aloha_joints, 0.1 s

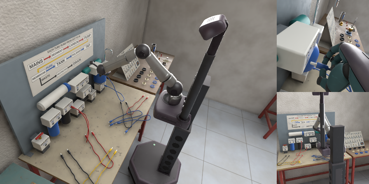R joints -8 51 1 77 117 -60 -35, 691 -66 278, 37 -18 -91, -5 -98 18, 0, tips 17 37 105, 19 59 107, 7 45 62, -10 43 55, -23 42 50. Torso joints 778. Base. Camera 40 1081 1161, 20 -76 -62, -92 -36 14
[-0.145, 0.885, 0.009, 1.338, 2.044, -1.052, -0.612, 0.00, 0.017, 0.037, 0.105, 0.019, 0.059, 0.107, 0.007, 0.045, 0.062, -0.010, 0.043, 0.055, -0.023, 0.042, 0.050, 0.778, 0.000, 0.000, 0.000]

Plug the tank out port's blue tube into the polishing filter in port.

[-0.138, 0.914, 0.018, 1.278, 2.062, -1.080, -0.651, 0.00, 0.019, 0.052, 0.098, 0.021, 0.044, 0.099, 0.007, 0.045, 0.063, -0.011, 0.044, 0.055, -0.022, 0.041, 0.051, 0.778, 0.000, 0.000, 0.000]
